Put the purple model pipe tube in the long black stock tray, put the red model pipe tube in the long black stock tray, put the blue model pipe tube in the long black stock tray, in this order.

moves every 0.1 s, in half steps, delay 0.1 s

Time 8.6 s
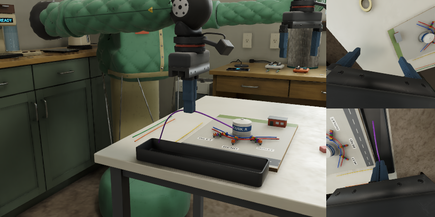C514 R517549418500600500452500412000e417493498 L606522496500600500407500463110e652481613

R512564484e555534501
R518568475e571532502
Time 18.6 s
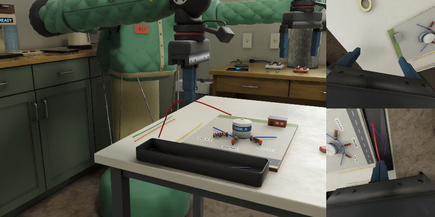C514 R517538419500600500452500412000e416489498 L606522496500600500407500463110e652481613

R498520500
R500536500500502500500
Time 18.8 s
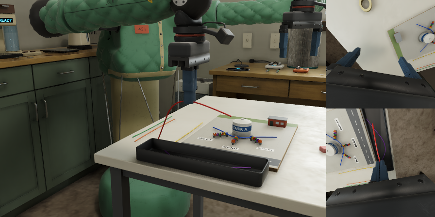C514 R517541418500600500452500412000e417491498 L606522496500600500407500463110e652481613

R502548498e529524501
R509562490
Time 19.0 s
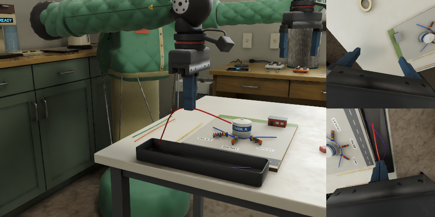C514 R517546418500600500451500413000e417492498 L606522496500600500407500463110e652481613

R515566479
R522570474
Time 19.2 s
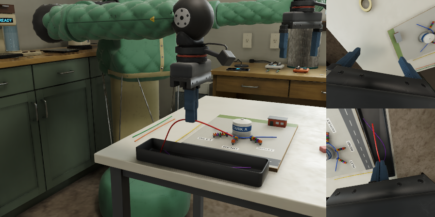C514 R519553416500600500451500413000e421496498 L606522496500600500407500463110e652481613

R525568469 L498496502
R522562472
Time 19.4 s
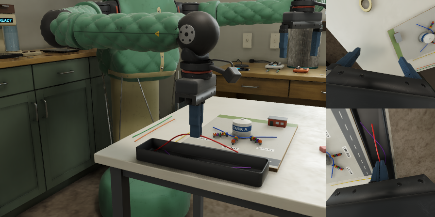C514 R521561412500600501451500413000e427499499 L606522496500600500407500463110e652481613

R516552477
R510538484
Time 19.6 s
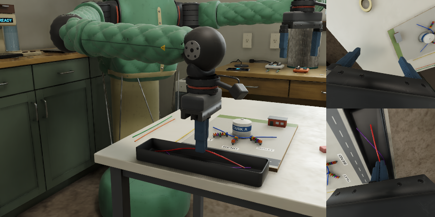C514 R523567410500600500451500413000e432502499 L606522496500600500407500463110e652481613

R507526491 L496496501
R503512493 L496496501
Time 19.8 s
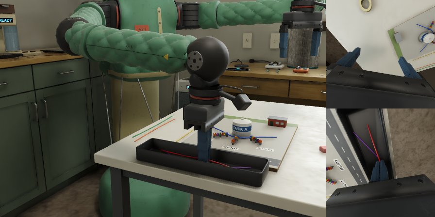C514 R524570408500600500451500413000e435504500 L606522496500600500407500463110e652481613

R502506500498500500511
hold
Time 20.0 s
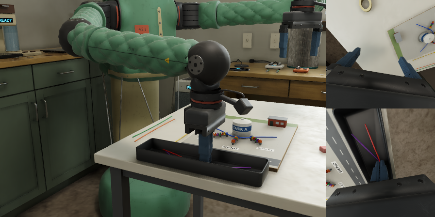C514 R525571408500600500451500413000e436504500 L606522496500600500407500463110e652481613

hold
hold
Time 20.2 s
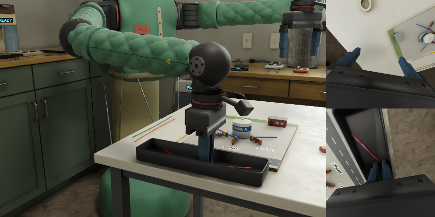C514 R525571408500600500451499413011e436504500 L606522496500600500407500462110e652481613

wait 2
R498486500
R498472502e533492503
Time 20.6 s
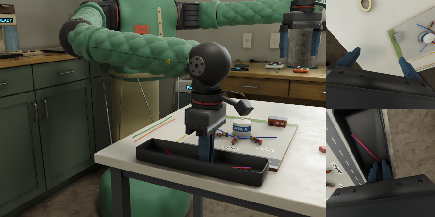C514 R525570408500600500451499413011e436504500 L606522496500600500407500463110e652481613

R498452502502498498500e525480504 L498496502
R497436505502496498500
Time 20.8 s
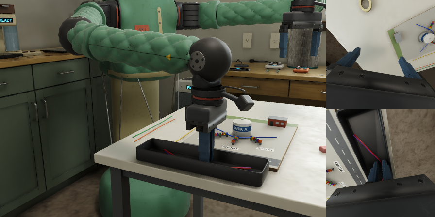C514 R525565408500600500452500412011e436501499 L606522496500600500407500463110e652481613

R499420506504492497500
R504410510506488497500
